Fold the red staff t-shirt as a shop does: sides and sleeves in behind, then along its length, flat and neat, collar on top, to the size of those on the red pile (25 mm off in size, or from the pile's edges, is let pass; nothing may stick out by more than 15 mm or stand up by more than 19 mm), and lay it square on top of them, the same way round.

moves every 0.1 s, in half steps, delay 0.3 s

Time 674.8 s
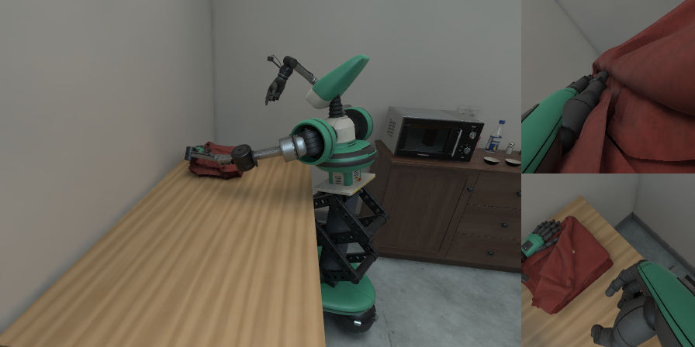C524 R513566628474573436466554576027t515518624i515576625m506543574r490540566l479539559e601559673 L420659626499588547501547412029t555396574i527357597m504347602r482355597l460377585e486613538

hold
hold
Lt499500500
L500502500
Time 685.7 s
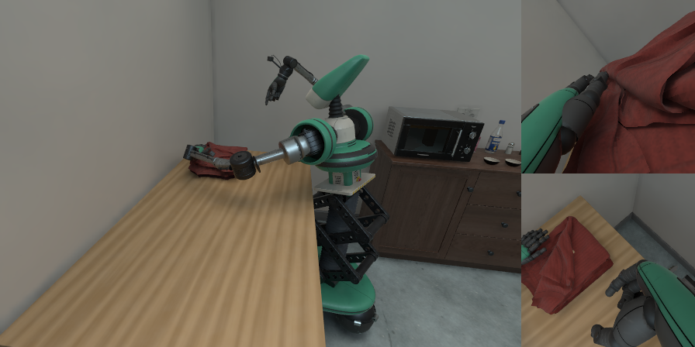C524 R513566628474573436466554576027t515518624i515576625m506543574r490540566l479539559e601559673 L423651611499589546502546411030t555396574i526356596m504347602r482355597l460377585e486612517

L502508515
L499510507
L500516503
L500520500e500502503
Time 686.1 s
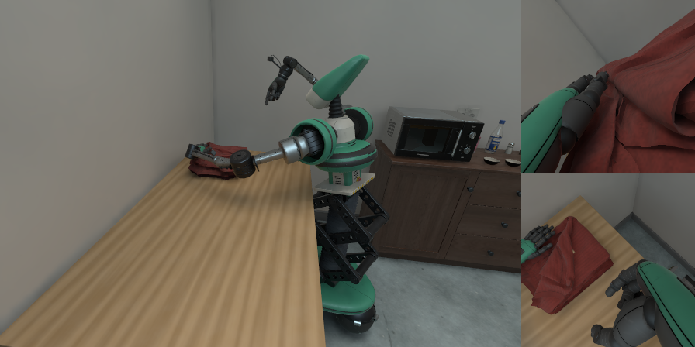C524 R513566628474573436466554576027t515518624i515576625m506543574r490540566l479539559e601559673 L423653617499589546502546411030t555396574i526356596m504347602r482355597l460377585e486613522

L500520500
L498516499
L501510498
hold
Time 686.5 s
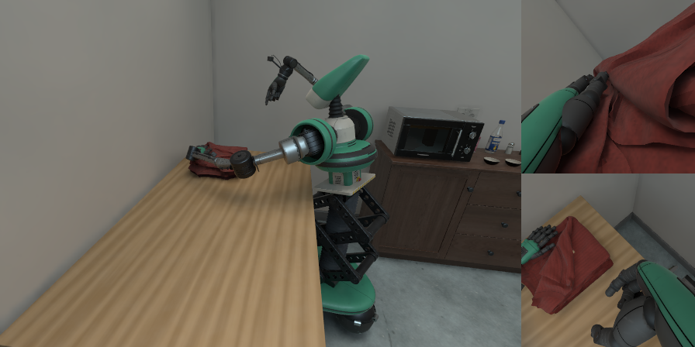C524 R513566628474573436466554576027t515518624i515576625m506543574r490540566l479539559e601559673 L423656619499588547502547412030t555396574i526356596m504347602r482355597l460377585e486614524

hold
hold
hold
hold
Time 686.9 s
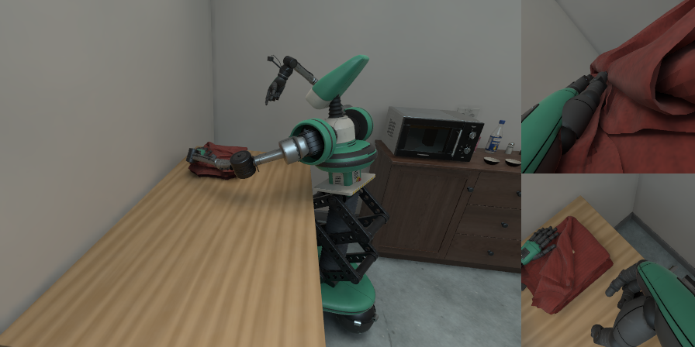C524 R513566628474573436466554576027t515518624i515576625m506543574r490540566l479539559e601559673 L423659618499589546502546411030t555396574i526356596m504347602r482355597l460377585e486615524

L502502501
L502504501501500498500t501500500
L500508500
L500508500
L500508500
L500508500t499500500
L500508500
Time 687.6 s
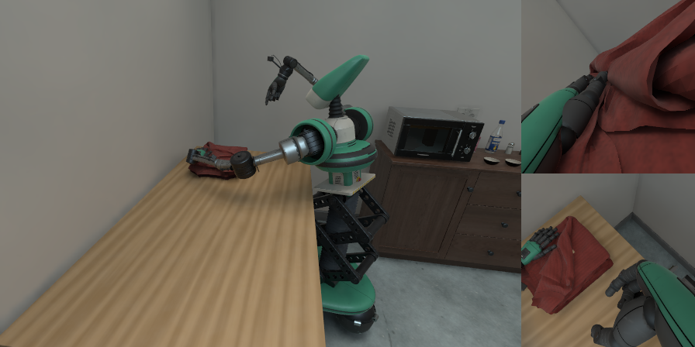C524 R513566628474573436466554576027t515518624i515576625m506543574r490540566l479539559e601559673 L423659618499588547502547412030t556396574i526356596m504347602r482355597l460377585e486615525

L500508500
L500508500
L500508500
L500508500
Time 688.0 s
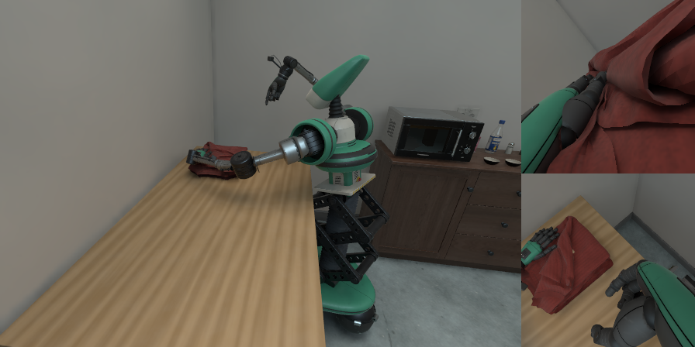C524 R513566628474573436466554576027t515518624i515576625m506543574r490540566l479539559e601559673 L423660618499588547502547412030t555396574i526356596m504347602r482355597l460377585e487616525

hold
Li501501501
Lt499500501
hold
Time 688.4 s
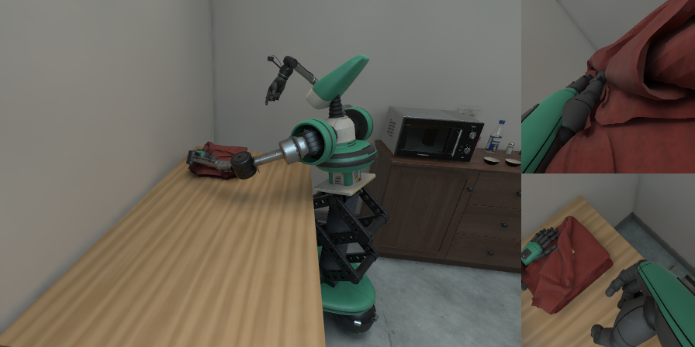C524 R513566628474573436465554576027t515518624i515576625m506543574r490540566l479539559e601559673 L423661619499588547502547412030t555396574i526356596m504346602r482355597l460377585e487616526

Lt498500501
L500506500t498500501
L500508500
Lt498500500
Li499500501
L500508500m500501501
hold
Lt501500500
hold
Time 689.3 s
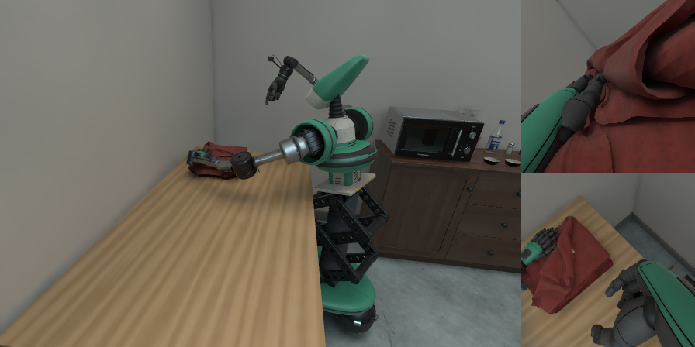C524 R513566628474573436465554576027t515518624i515576625m506543574r490540566l479539559e601559673 L423661619499588547502547412029t551395574i527356597m504346601r482355597l460377585e487616526

L500510500i500501500
hold
Lt499500500i500500499
Li500501499
Li500500499
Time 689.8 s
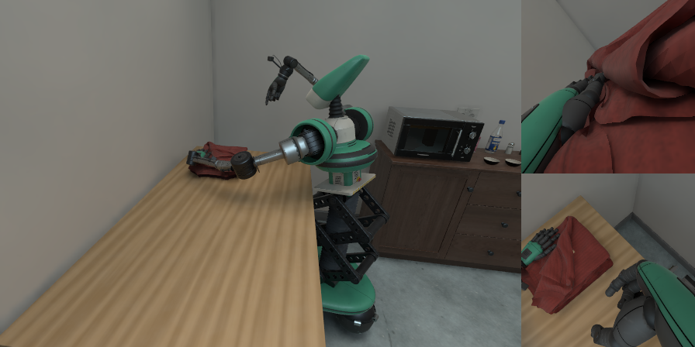C524 R513566628474573436465554576027t515518624i515576625m506543574r490540566l479539559e601559673 L424661619499588547502547412028t551395574i526357598m504347602r482355597l460377585e487616526

Lt501500501i500500498
Li500500497
Li501499496
Li501497493m499501501
L499500502500500500500i501496493
L500496500i500499500
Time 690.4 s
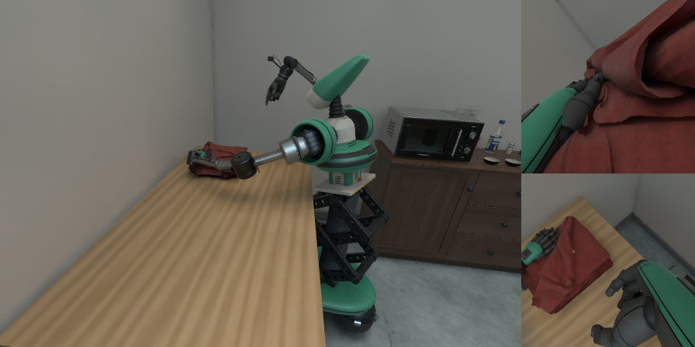C524 R513566628474573436465554576027t515518624i515576625m506543574r490540566l479539559e601559673 L424662619499588547502547412028t552395574i526358598m504347602r482355597l460377585e487616526

L498490499t500501500i499502504m500500501
L498478499t501501500i499502504
L500466500500500503500i500502503
L501460498t501500500m501500500
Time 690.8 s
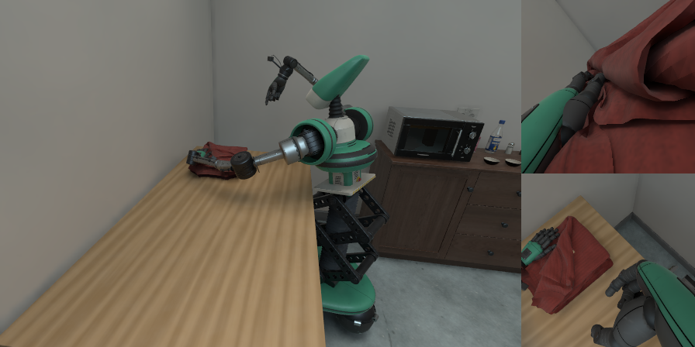C524 R513566628474573436466554576027t515518624i515576625m506543574r490540566l479539559e601559673 L424661619500588547502547412029t551395575i527355593m504347602r482355597l460377585e487616526

L501458498t502500500i500500501
L503454497497500500500t502500500
L505452497497498500500t503500500m500499499
L511452491494496500500m500500499
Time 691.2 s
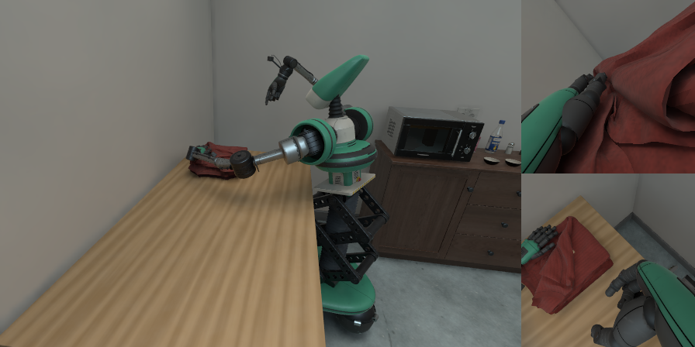C524 R513566628474573436466554576027t515518624i515576625m506543574r490540566l479539559e601559673 L423654618498588547502547412029t552396575i527357597m504347603r482355597l460377585e486614524

L516450485493496499500m500500499
L520448480493494499500t501500500e500464455
L525450477491492498500
L529450473490490499500
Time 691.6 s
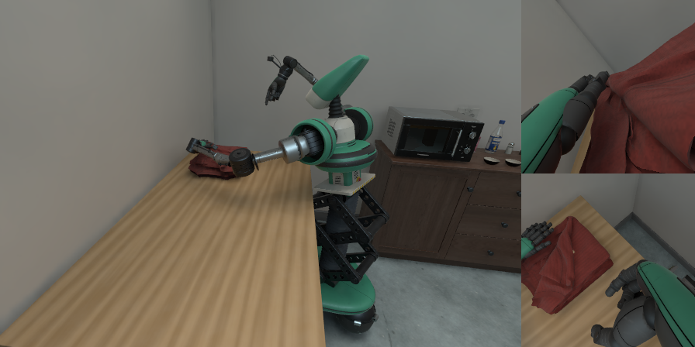C524 R513566628474573436466554576027t515518624i515576625m506543574r490540566l479539559e601559673 L425645617497590544503544410029t556396574i527357597m505347602r482355597l460377585e485610519

L532452472489488498500t497499500m500500501
L531452471489486498500
L531456471487486497500
L531458471487486497500t501500500
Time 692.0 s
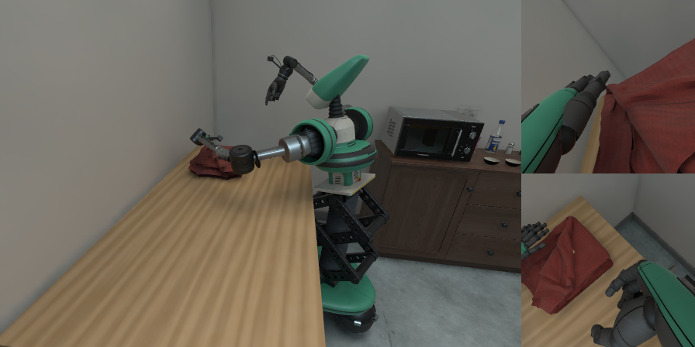C524 R513566628474573436466555576027t515518624i515576625m506543574r490540566l479539559e601559673 L430634612495592538509539408030t557397574i527357597m505346601r482355597l460377585e486603510

L532462472487484497500m500500499
L533462471487484497500
L533464471488484495500t501500500m500500499
L535466469490484496500
